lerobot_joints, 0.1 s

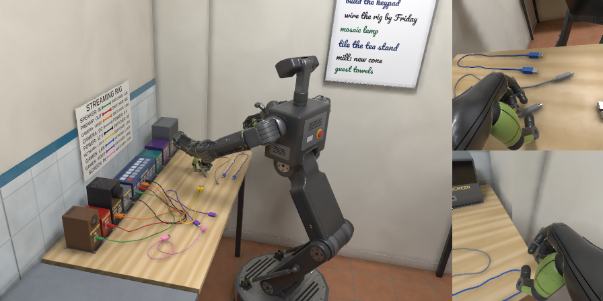R joints 55 68 -67 126 42 -58 93, 470 -208 957, 13 46 -88, 95 -31 -2, 11, tips 17 29 106, 17 65 108, 6 44 74, -10 41 66, -21 39 59. L joints 59 17 -57 45 89 -105 -90, 468 160 824, -29 16 -94, 49 87 0, 9, tips 17 -30 106, 18 -64 107, 7 -43 74, -10 -40 66, -21 -39 59. Torso joints 442. Base. Camera -831 1526 1826, 58 -70 -42, -76 -65 4
{"right_j1.pos": 55.5, "right_j2.pos": 68.0, "right_j3.pos": -66.6, "right_j4.pos": 126.3, "right_j5.pos": 41.8, "right_j6.pos": -58.1, "right_j7.pos": 93.4, "right_grip.pos": 11, "right_thumb_x.pos": 17.0, "right_thumb_y.pos": 28.7, "right_thumb_z.pos": 106.0, "right_index_x.pos": 17.4, "right_index_y.pos": 65.4, "right_index_z.pos": 107.6, "right_middle_x.pos": 6.1, "right_middle_y.pos": 43.6, "right_middle_z.pos": 73.8, "right_ring_x.pos": -9.8, "right_ring_y.pos": 40.5, "right_ring_z.pos": 66.4, "right_little_x.pos": -21.0, "right_little_y.pos": 39.4, "right_little_z.pos": 59.4, "left_j1.pos": 58.7, "left_j2.pos": 17.5, "left_j3.pos": -56.7, "left_j4.pos": 44.6, "left_j5.pos": 88.5, "left_j6.pos": -105.4, "left_j7.pos": -90.0, "left_grip.pos": 9, "left_thumb_x.pos": 17.5, "left_thumb_y.pos": -29.7, "left_thumb_z.pos": 105.7, "left_index_x.pos": 17.8, "left_index_y.pos": -64.5, "left_index_z.pos": 107.0, "left_middle_x.pos": 6.6, "left_middle_y.pos": -43.0, "left_middle_z.pos": 73.6, "left_ring_x.pos": -10.2, "left_ring_y.pos": -40.3, "left_ring_z.pos": 65.8, "left_little_x.pos": -21.4, "left_little_y.pos": -39.3, "left_little_z.pos": 59.3, "t1.pos": 442.3, "forward.pos": 0.0, "left.pos": 0.0, "turn_left.pos": 0.0}

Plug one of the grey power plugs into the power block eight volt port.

{"right_j1.pos": 55.5, "right_j2.pos": 68.0, "right_j3.pos": -66.6, "right_j4.pos": 126.3, "right_j5.pos": 41.8, "right_j6.pos": -58.1, "right_j7.pos": 93.4, "right_grip.pos": 12, "right_thumb_x.pos": 17.0, "right_thumb_y.pos": 28.6, "right_thumb_z.pos": 106.0, "right_index_x.pos": 17.2, "right_index_y.pos": 65.7, "right_index_z.pos": 107.5, "right_middle_x.pos": 6.3, "right_middle_y.pos": 43.8, "right_middle_z.pos": 74.0, "right_ring_x.pos": -9.8, "right_ring_y.pos": 40.5, "right_ring_z.pos": 66.5, "right_little_x.pos": -21.6, "right_little_y.pos": 39.5, "right_little_z.pos": 59.8, "left_j1.pos": 57.8, "left_j2.pos": 16.0, "left_j3.pos": -56.9, "left_j4.pos": 42.0, "left_j5.pos": 87.6, "left_j6.pos": -103.4, "left_j7.pos": -91.5, "left_grip.pos": 12, "left_thumb_x.pos": 17.1, "left_thumb_y.pos": -27.8, "left_thumb_z.pos": 106.7, "left_index_x.pos": 17.6, "left_index_y.pos": -66.2, "left_index_z.pos": 107.8, "left_middle_x.pos": 6.6, "left_middle_y.pos": -43.1, "left_middle_z.pos": 73.8, "left_ring_x.pos": -10.3, "left_ring_y.pos": -40.4, "left_ring_z.pos": 66.6, "left_little_x.pos": -21.2, "left_little_y.pos": -39.4, "left_little_z.pos": 60.1, "t1.pos": 442.3, "forward.pos": 0.0, "left.pos": 0.2, "turn_left.pos": 0.0}
